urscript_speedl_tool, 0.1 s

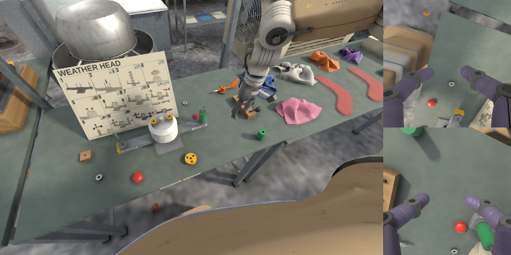R 192 449 401, -1 100 0, -75 -1 -66, 45, tips 0 -31 146, 0 31 146. L -495 333 53, 0 100 0, -67 0 74, 33, tips 0 25 146, 0 -24 146. Base. Camera 598, 0 81 59, 100 0 0

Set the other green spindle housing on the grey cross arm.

speedl(in_tool([0.196, -0.149, 0.114, 0.00, 0.00, 0.00]), a=5) # right
rq_move(165) # right
set_thumb([0.000, 0.000, 0.000]) # right
set_index([0.000, 0.000, 0.000]) # right
speedl(in_tool([0.000, 0.000, 0.000, 0.00, 0.00, 0.00]), a=5) # left
rq_move(189) # left
set_thumb([0.000, 0.000, 0.000]) # left
set_index([0.000, 0.000, 0.000]) # left
set_base([0.000, 0.000, 0.00])
